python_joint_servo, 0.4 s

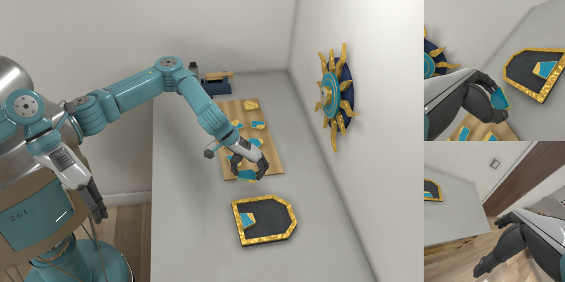R joints 147 3 -83 94 -81 97 -88, 404 66 319, 0 0 -100, 100 0 0, 96, tips 15 -12 123, 21 106 124, 4 106 125. L joints 117 94 -102 115 58 -74 62, 468 521 73, -1 0 -100, -80 -61 0, 51, tips 15 -14 124, 24 -80 126, 6 -80 125. Torso joints 211. Camera 947 -83 966, -52 49 -70, 71 71 -2
right.servo_j([2.574, 0.046, -1.448, 1.641, -1.421, 1.689, -1.529])
right.gripper.move(0.096)
right.move_thumb(0.015, -0.012, 0.123)
right.move_index(0.021, 0.106, 0.124)
right.move_middle(0.004, 0.106, 0.125)
left.servo_j([2.044, 1.634, -1.778, 2.001, 1.017, -1.299, 1.081])
left.gripper.move(0.051)
left.move_thumb(0.015, -0.014, 0.124)
left.move_index(0.024, -0.080, 0.126)
left.move_middle(0.006, -0.080, 0.125)
torso.move(0.211)

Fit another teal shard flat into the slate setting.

right.servo_j([2.574, 0.046, -1.447, 1.639, -1.420, 1.689, -1.531])
left.servo_j([2.050, 1.157, -1.874, 1.782, 1.009, -1.462, 1.561])
left.gripper.move(0.036)
left.move_thumb(0.015, -0.020, 0.124)
left.move_index(0.024, -0.076, 0.125)
left.move_middle(0.006, -0.077, 0.125)
